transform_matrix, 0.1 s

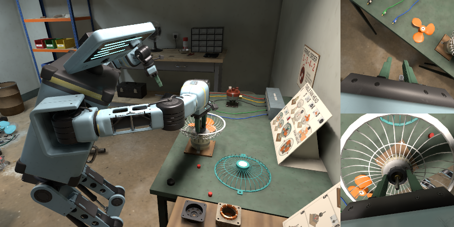R 572 14 921, 1 -1 -100, -70 -72 0, 49. L 406 375 1043, 42 0 -91, 0 -100 0, 30. Base. Camera 328 -951 1467, 9 90 -43, 99 -12 -4
right matrix: 0.716 -0.698 0.009 0.572 -0.698 -0.716 -0.010 0.014 0.013 0.001 -1.000 0.921; gripper: 0.049
left matrix: 0.907 0.002 0.421 0.406 0.000 -1.000 0.005 0.375 0.421 -0.004 -0.907 1.043; gripper: 0.030
base: 0.000 0.000 0.000

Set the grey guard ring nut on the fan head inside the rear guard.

right matrix: 0.362 -0.932 0.015 0.571 -0.932 -0.362 0.003 0.015 0.002 -0.015 -1.000 0.921; gripper: 0.039
left matrix: 0.906 0.002 0.423 0.406 -0.001 -1.000 0.005 0.375 0.423 -0.005 -0.906 1.043
